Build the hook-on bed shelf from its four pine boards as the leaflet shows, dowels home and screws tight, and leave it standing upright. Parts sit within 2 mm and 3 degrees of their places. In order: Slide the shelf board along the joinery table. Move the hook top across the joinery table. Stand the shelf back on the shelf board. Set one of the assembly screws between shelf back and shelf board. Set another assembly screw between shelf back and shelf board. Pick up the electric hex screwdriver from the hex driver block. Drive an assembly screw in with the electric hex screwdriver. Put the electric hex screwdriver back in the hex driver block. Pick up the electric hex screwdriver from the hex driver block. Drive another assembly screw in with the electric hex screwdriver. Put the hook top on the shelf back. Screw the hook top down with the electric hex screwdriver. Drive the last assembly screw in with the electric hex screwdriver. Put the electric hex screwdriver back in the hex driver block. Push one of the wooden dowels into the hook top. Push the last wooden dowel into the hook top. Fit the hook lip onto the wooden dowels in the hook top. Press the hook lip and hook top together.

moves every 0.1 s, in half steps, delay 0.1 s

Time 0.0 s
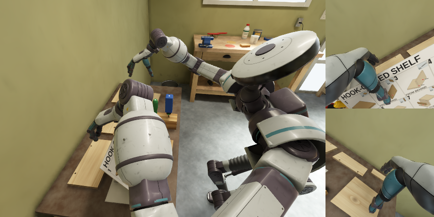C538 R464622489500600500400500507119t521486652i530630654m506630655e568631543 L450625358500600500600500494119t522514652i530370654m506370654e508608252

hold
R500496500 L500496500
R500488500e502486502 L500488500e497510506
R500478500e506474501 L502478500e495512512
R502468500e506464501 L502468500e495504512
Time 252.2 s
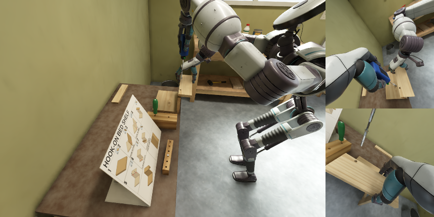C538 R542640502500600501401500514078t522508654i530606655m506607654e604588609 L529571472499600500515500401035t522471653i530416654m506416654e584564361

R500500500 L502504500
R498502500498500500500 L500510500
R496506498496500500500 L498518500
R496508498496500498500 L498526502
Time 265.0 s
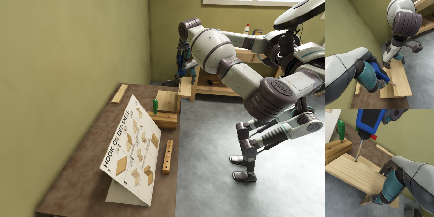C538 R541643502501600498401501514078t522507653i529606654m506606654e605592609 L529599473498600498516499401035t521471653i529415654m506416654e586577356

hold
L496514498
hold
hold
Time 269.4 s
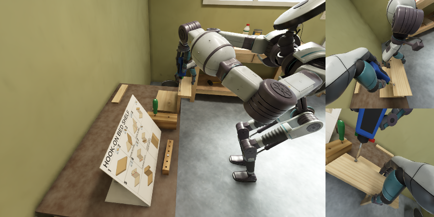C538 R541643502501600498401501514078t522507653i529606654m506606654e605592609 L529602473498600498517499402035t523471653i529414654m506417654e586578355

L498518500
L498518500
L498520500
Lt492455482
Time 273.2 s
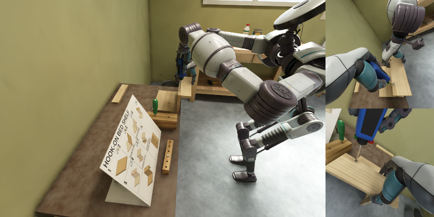C538 R541643502501600498401501514078t522507653i529606654m506606654e605592609 L529604473498600498519499402035t525470653i528413654m506418653e586579355

L498510502500504498500
L498506500500502498500
Rt502550490 L498502500500500500500e504492496
L500498502500498500500
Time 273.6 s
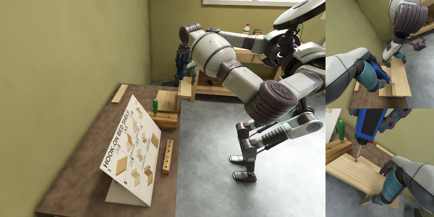C538 R541643502501600498401501514078t522507653i529606654m506606654e605592609 L529604473498600498523499403035t524470653i529413654m506417654e587579355

L500496502500496500500
L500494502500496500500
L500492500500496498500
L500490500500496498500
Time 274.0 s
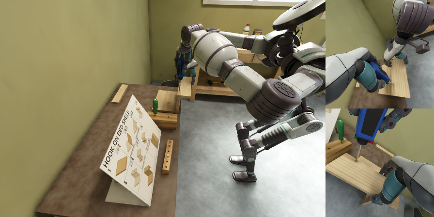C538 R541643502501600498401501515078t522507653i529606654m506606654e605592609 L529604473498600498530499405035t520470653i529413654m506416654e588577354

L500488502500496500500t492456482i501532489
L502486502498496500500
L502486500498498500500
L504486500498498500500i498529490
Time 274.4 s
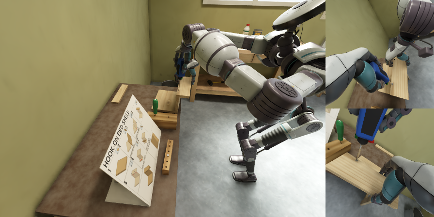C538 R541643502501600498401501515078t523507653i529606654m505606654e605592609 L528603473498600498537499407035t518471653i533415654m506415654e588576353

hold
Rt499550490 L502486500498502498500
hold
Lt497456483
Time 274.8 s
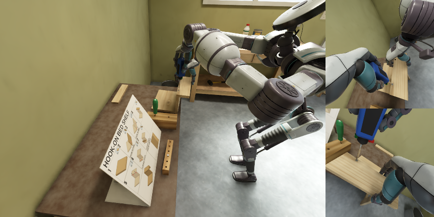C538 R541643502501600498401501515078t523507653i529606654m505606654e605592609 L529603473499600498540499408035t516470653i531415654m506415654e588576353

hold
hold
L500488498498504500500t499456483i498529490
hold
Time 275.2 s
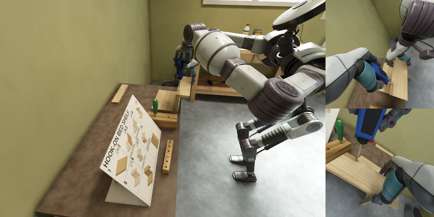C538 R541643502501600498401501516078t523507653i529606654m505606654e605592609 L529603473499600498540499408035t516471653i531415654m506415654e588576353

Rt498550490m502484498 L502488500498502500500
L502486500498500500500
L502486500498496500500t501456483m501516495
L502488500498496500500
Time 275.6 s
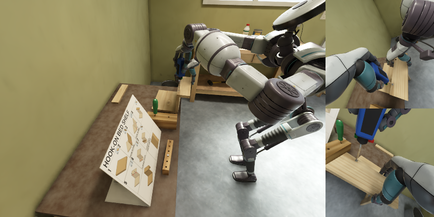C538 R541642502501600498401501516078t522507653i529606654m506606654e605592609 L529603473499600499543499410035t515470653i530415654m506415654e589576352

L500488500498496500500
L500494500498494498500t508457484m500518494
L498500502498492498500t513457485m500519493
L498500500498492500500t515457485m499520493
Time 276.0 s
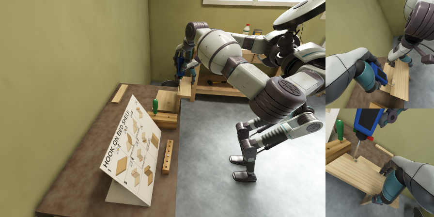C538 R541643502501600498401501516078t521508653i529606654m506606654e605592609 L529602473499600498547499412034t506469651i531418654m507412655e589574353

L500500500498494500500t516457485
L500500500500494500500
L500498500500496500500t516456484
L498498500
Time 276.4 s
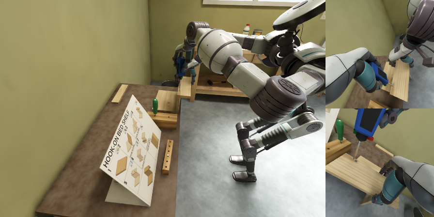C538 R541643502501600498401501516078t521508653i529606654m506606654e605592609 L529602473499600498551498414035t511470652i531417654m506413655e589574352

L498500500500498500500
Lt514455483i499528489m500517493
L500498500
hold
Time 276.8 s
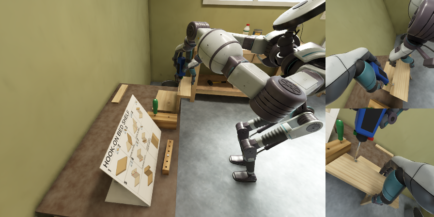C538 R541643502501600498401501516078t521508653i529606654m506606654e605592609 L529602473499600498552498415035t516471653i531416654m506415654e589574352

hold
Lt512454482m501516494
L498500500500498500500
L498500500500496500500
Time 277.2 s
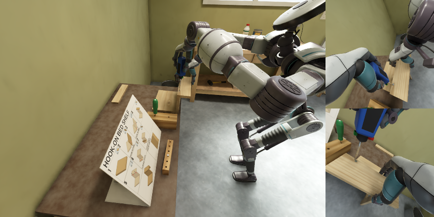C538 R541643502501600498401501516078t521508653i529606654m506606654e605592609 L529602473499600498552498415035t518471653i531415654m506415654e589574352

L500498500500494500500
L500498500500494500500e504488498
L500498500500492500500
L500498502500492500500
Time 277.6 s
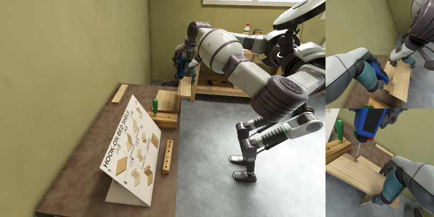C538 R541643502501600498401501515078t521508653i529606654m506606654e605592609 L529602473500600498556498417035t519471653i531415655m506415654e589573352

L500500502500492500500t511454482i498530489m500515495
L498498500500492502500
L498498500500490500500
L500498500500492500500
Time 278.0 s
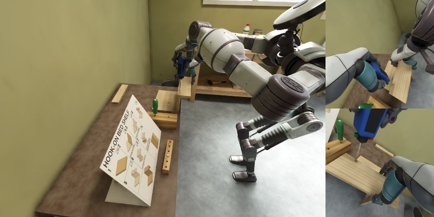C538 R541643502501600498401501515078t521508653i529606654m506606654e605591609 L529602473499600498561499421035t522471653i529415654m506417654e590572352

L500498500498494500500
Rt501549490m500483498 L498500500498496500500
L498500502500498500500
hold
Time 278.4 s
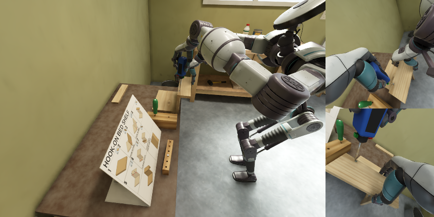C538 R541643502501600498401501515078t521507653i529606654m506606654e605591609 L529602473499600497564498423035t523471653i529415654m506417654e589571352

L500498500
hold
Lt506453482m501512496
hold
hold
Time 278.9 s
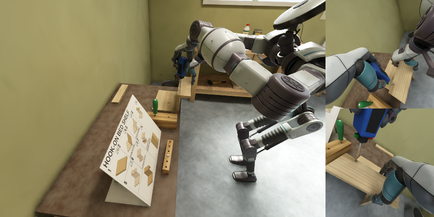C538 R541643502501600498401501515078t521507653i529606654m506606654e605591609 L529602473499600497564498423035t523471653i529415654m506417654e590571352

hold
L498498500500504500500
L498498500500506500500
L500498500500506500500
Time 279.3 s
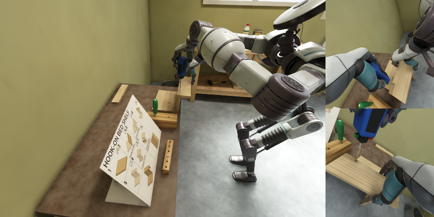C538 R541643502501600498401501515078t521507653i529606654m506606654e605591609 L529602473499600497562499422035t522471653i529415654m506417654e590572352

L500498500500508500500
L498498500500508500500
L498500500500508500500
L500500500500510498500
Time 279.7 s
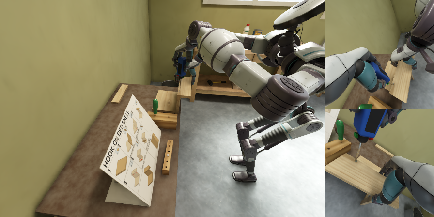C538 R541643502501600498401501515078t521507653i529606654m506606654e605591609 L529602473499600497558499418035t522471653i529415654m506417654e589572352

L500498500500510498500t505454482m500513495
L498498500500508500500
L500498500500506500500
L500500500
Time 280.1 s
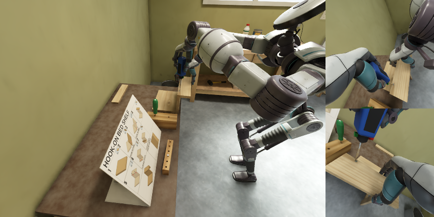C538 R541643502501600498401501515078t521507653i529606654m506606654e605591609 L529602473499600498553498415035t521471653i529415654m506417654e589573352

L498500500500502500500
hold
hold
L500498500
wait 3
